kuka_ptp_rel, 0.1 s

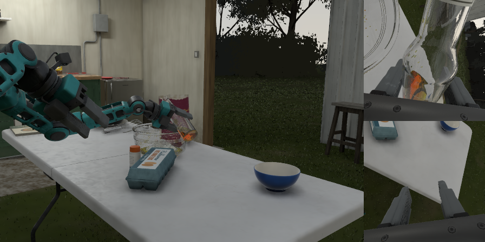R joints 82 27 -68 123 -120 77 7, 429 39 280, 50 53 -68, 86 -21 47, 48. L joints 19 52 10 75 -150 40 78, 562 666 172, 81 45 -38, 52 -24 82, 64. Torso joints 125. Camera 713 -702 434, -12 98 -18, 99 12 1

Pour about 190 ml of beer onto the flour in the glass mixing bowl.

L: PTP_REL {A1 -1.11, A2 0.74, A3 -0.84, A4 1.13, A5 1.90, A6 -1.96, A7 -2.47}
L: GRIP(54.2)
